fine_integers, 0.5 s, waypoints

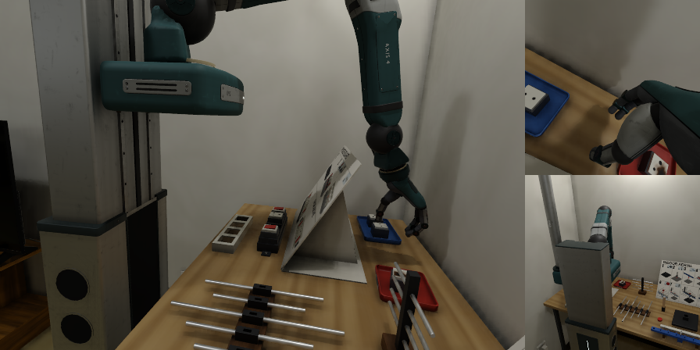R 542 173 859, -21 27 -94, 95 -16 -26, 60, tips 15 9 124, 21 84 125, 4 84 125. Base. Camera 282 -553 1115, -11 97 -21, 99 12 5
54247,17263,85892,-21581,-17766,-102,5986,1512,950,12442,2085,8431,12531,395,8440,12507,0,0,0

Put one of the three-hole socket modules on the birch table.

56155,38102,85599,-20076,-17903,-1132,6044,1523,916,12441,2082,8453,12532,400,8487,12511,-1,0,6
